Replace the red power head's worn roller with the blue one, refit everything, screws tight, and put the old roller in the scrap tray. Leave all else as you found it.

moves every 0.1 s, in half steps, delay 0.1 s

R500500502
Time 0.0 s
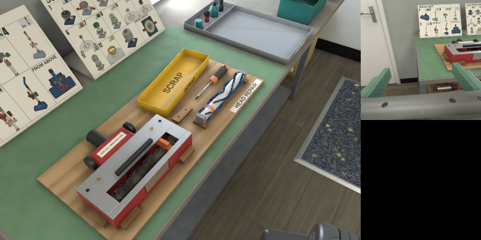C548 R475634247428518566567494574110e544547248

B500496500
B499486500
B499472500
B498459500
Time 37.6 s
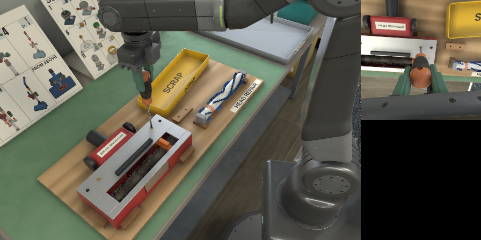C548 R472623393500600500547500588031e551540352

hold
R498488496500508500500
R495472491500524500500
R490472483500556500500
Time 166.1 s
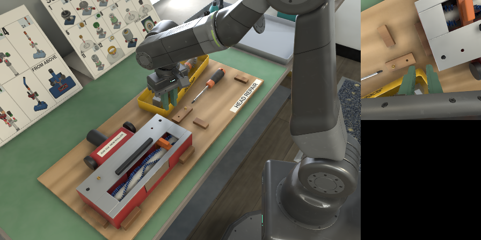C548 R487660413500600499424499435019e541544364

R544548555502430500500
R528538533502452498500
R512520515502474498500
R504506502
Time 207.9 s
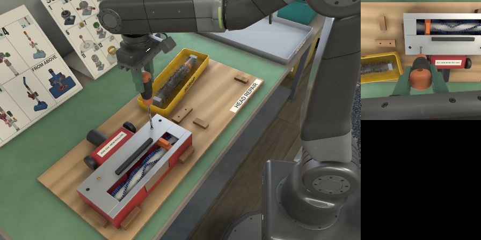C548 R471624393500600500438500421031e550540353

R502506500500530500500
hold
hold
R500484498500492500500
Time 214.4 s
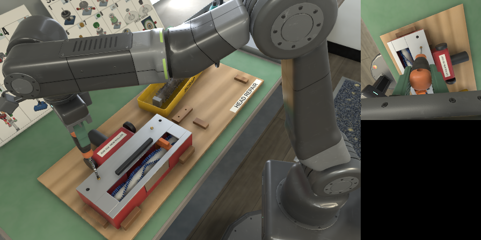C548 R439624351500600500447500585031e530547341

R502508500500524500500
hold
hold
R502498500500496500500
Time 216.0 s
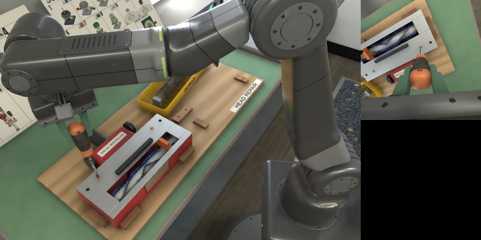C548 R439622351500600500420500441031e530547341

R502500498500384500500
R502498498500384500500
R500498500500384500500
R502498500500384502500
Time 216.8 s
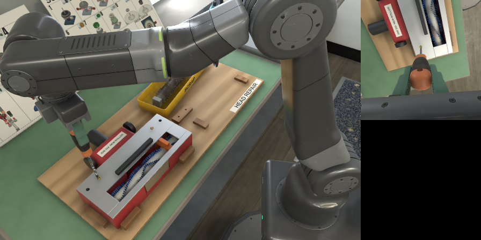C548 R439622351500600500573500432031e530547341

R502498498500384500500
R504500498500384500500
R504500500500392500500
R504506500500432500500
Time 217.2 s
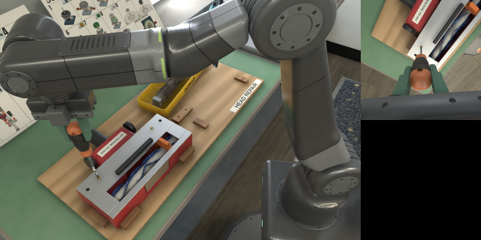C548 R439623351500600500599500513031e529548341

R502512500500484502500
R502510500500544502500
R500506500500592500500
R500506500498616500500
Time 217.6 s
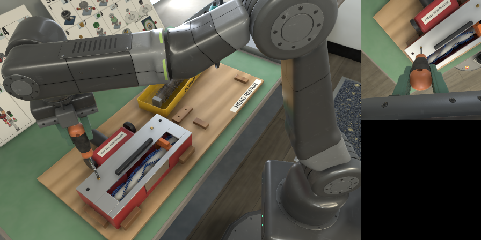C548 R439624351500600500596500528031e530547341

R500506500498620500500
R502504500500620500500
R502504502500620500500
R502504502498620500500
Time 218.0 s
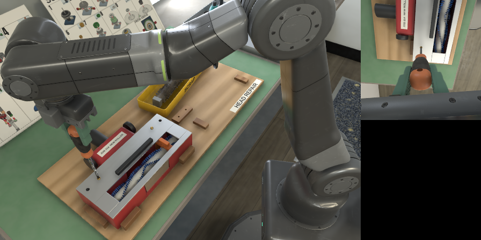C548 R439624351500600500583500445031e529548341

R502504502498620500500
R502504500500620500500
R504504500500620500500
R504504500500618502500
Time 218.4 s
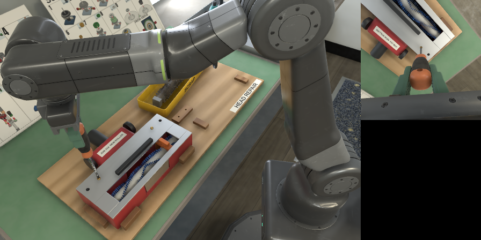C548 R439624351500600500509500400031e529548341

R504504502500618502500
R502504502498620500500
R502504500498620500500
R504504500500620500500
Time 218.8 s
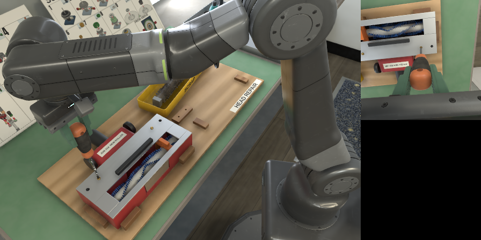C548 R439624351500600500429500430031e529548341

R504504498500620500500
R504504500500620500500
R502504500500620500500
R502504498500620500500
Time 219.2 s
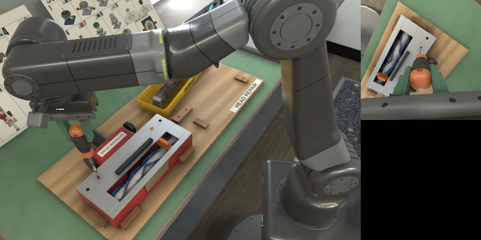C548 R439624351500600500401500511031e529548341

R502504498500620500500
R504504498500620502500
R504504500500612502500
R502504500500570500500
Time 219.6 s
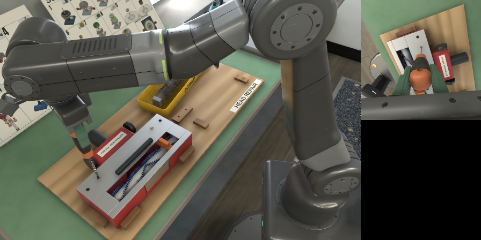C548 R439624351500600500446500584031e530547341

R500504500500526500500
hold
R502504500
R502502500500500500500
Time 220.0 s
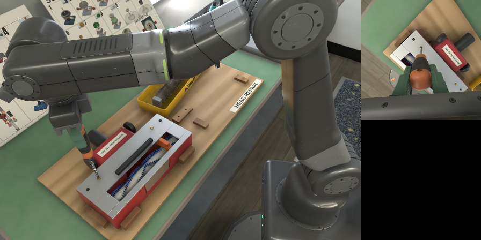C548 R439624351500600500474500597031e530547341

R502496500500494500500
R502490500500482500500
R504490500500444500500
R504494502500406500500
R502498502500388500500
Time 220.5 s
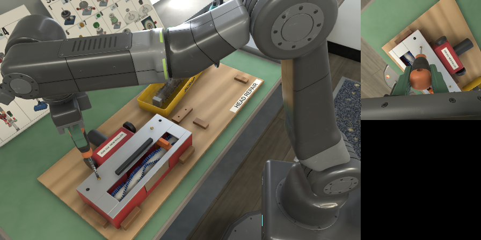C548 R439623351500600500455500589031e530547341

R502498502500384500500
R502498502500384500500
R502498502500384500500
R500498500500384500500
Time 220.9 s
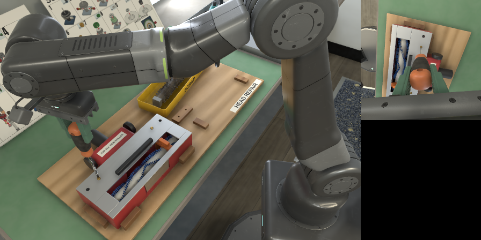C548 R439623351500600500403500525031e530547341

R500498500500384500500
R502498500500382500500
R502498500500382500500
R500498500500384500500
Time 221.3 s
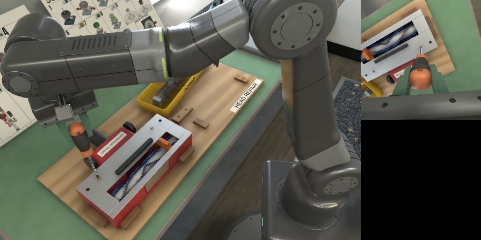C548 R439623351500600500419500441031e530547341

R500500500500384500500
R502500500500384500500
R502498500500384500500
R502498498502384500500
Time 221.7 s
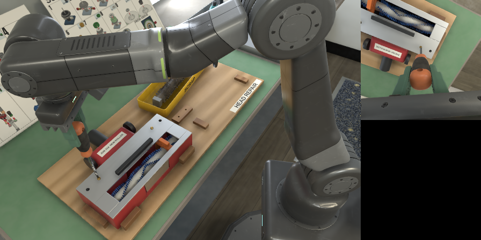C548 R439623351500600500494500400031e529548341

R502498498502384500500
R502498498500382500500
R502498500500382500500
R504498500500384500500
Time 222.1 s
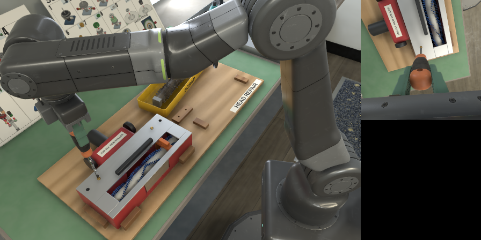C548 R439623351500600500573500432031e529548341

R504498498500384500500
R504498498500384500500
R504500500500392500500
R502506500500432502500
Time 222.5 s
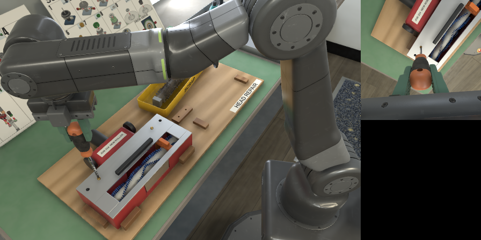C548 R439623351500600500597500523031e530547341

R502512500500484502500
R502510500500546500500
R500506500498592500500
R500506500498614500500
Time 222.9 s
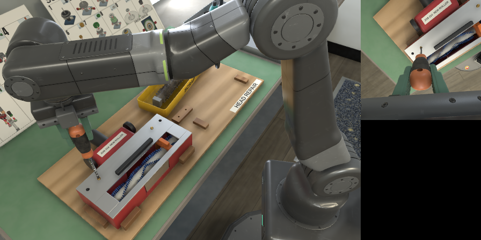C548 R439624351500600500596500527031e529547341

R500506500498620500500
R502506500500620500500
R502506500500620500500
R502506502498620502500
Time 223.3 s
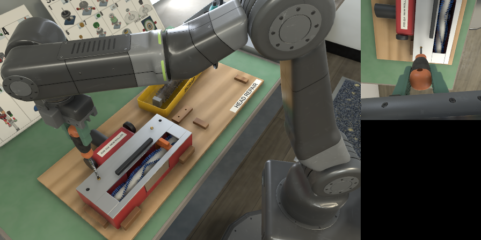C548 R439624351500600500583500445031e529548341

R502506502498620502500
R502506502500620500500
R502506500500620500500
R502506502500620500500
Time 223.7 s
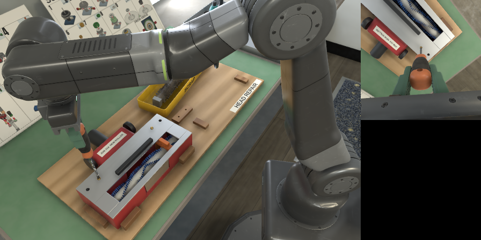C548 R439624351500600500510500400031e529548341

R502506502500620500500
R504506502500620500500
R504506500500620502500
R504506500500620502500
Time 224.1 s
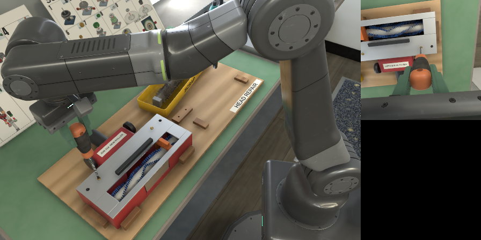C548 R439624351500600500429500430031e529548341

R502506500500620500500
R502506500500620500500
R504506500500620500500
R504506500500620500500
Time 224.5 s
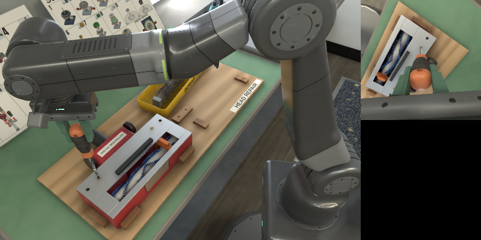C548 R439624351500600500401500511031e529548341

R502506498500620500500
R502506498500620500500
R502506498500612500500
R502506500500572500500
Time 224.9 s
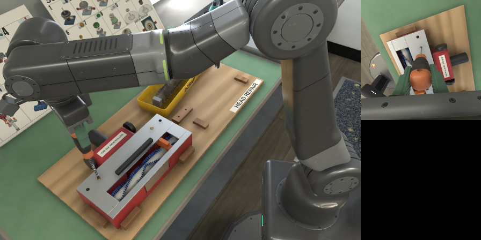C548 R439624351500600500445500584031e530547341

hold
R502506500500506500500
hold
hold
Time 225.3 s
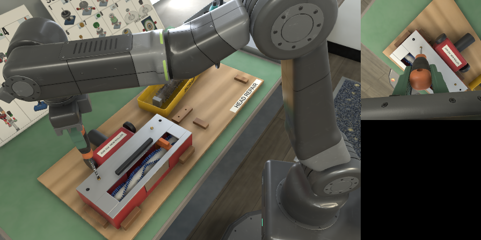C548 R439624351500600500474500597031e530547341

R502498500500496500500
R502490500500482500500
R502488502500444500500
R504494502500406500500
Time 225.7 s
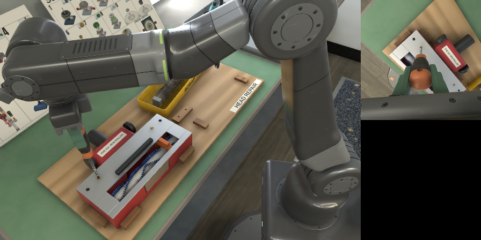C548 R439624351500600500468500595031e530547341

R504498502500388500500
R502498502500384500500
R502498502500384500500
R502498500500384500500
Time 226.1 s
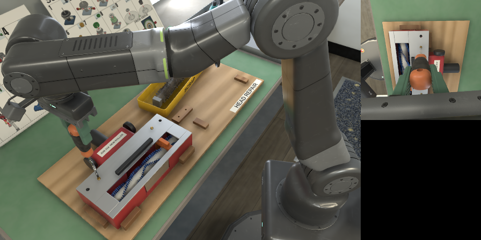C548 R439623351500600500411500545031e530547341

R502498500500382500500
R500498500500382500500
R500500500500384500500
R500500500500384500500
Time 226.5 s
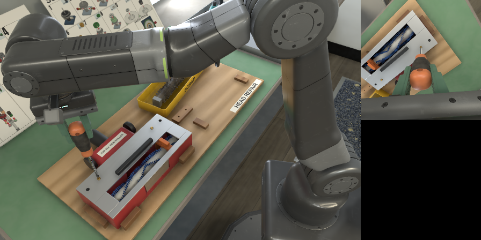C548 R439623351500600500409500460031e530547341

R502498500500384500500
R502498500500384500500
R502498500502384500500
R502498500502384500500
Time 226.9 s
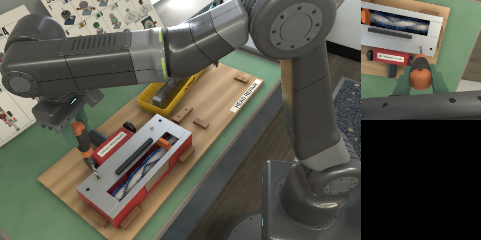C548 R439623351500600500472500404031e530548341

R502498498500382500500
R502498498500382500500
R502498500500384500500
R502498500500384500500
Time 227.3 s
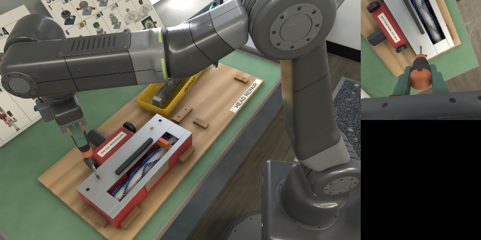C548 R439623351500600500557500418031e529548341

R502498500500384500500
R504498498500384500500
R504498498500384500500
R504500498500392502500
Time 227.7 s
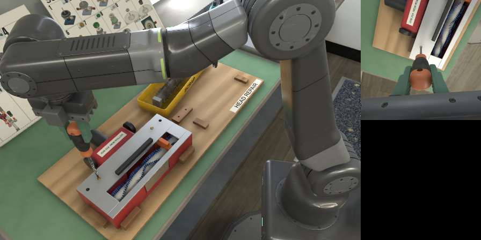C548 R439623351500600500600500491031e529548341

R502508500500432502500
R502514500500482500500
R502510500500542500500
R502508500500588500500
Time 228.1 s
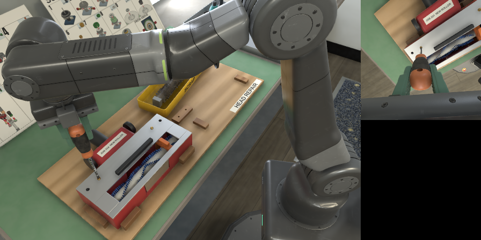C548 R439624351500600500592500540031e529548341

R500506500498610500500
R500506502498614500500
R502506500500614500500
R502506500500614500500
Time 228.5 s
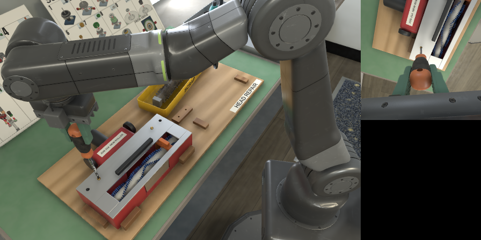C548 R439624351500600500595500468031e529548341

R502506500500614500500
R502506502498614500500
R502506502498614502500
R502506502500614500500
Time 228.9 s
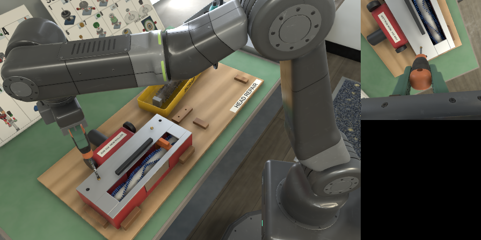C548 R439624351500600500539500408031e529548341

R502506500500614500500
R502506500500606500500
R502506500500568502500
hold
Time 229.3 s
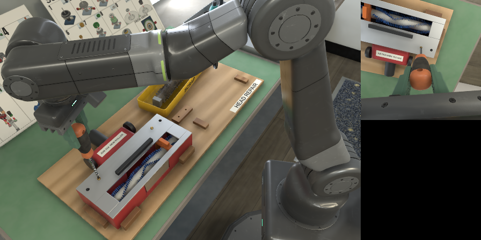C548 R439624351500600500460501408031e529548341

R502506502500508500500
hold
hold
R504506500500548500500
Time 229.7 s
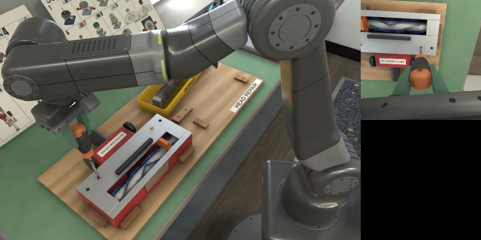C548 R439624351500600500451500413031e529548341

R504506500500592500500
R504506500500610500500
R504506500500612500500
R504506500500614500500
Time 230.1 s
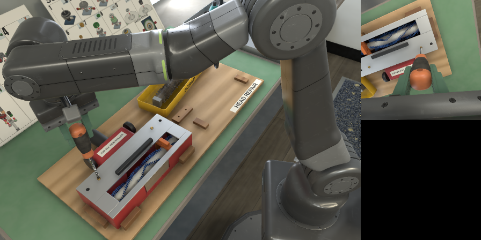C548 R439624351500600500414500449031e529548341

R504506500500606500500
R502506500500570500500
hold
hold
